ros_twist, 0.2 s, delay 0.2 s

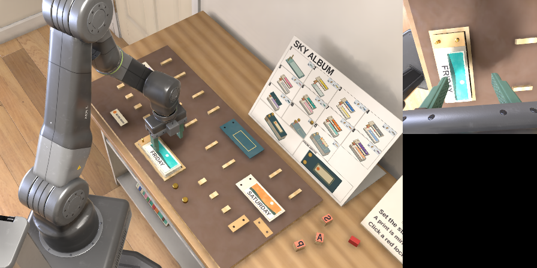R 371 -196 80, 0 0 -100, 70 -71 0, 73. Base. Camera -429 -420 1208, 59 9 -80, 15 -99 0

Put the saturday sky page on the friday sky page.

twist: {linear: {x: -0.072, y: -0.207, z: -0.002}, angular: {x: 0.00, y: 0.00, z: 0.00}}
gripper: {position: 0.072}
cmd_vel: {linear: {x: 0.000, y: 0.000}, angular: {z: 0.00}}
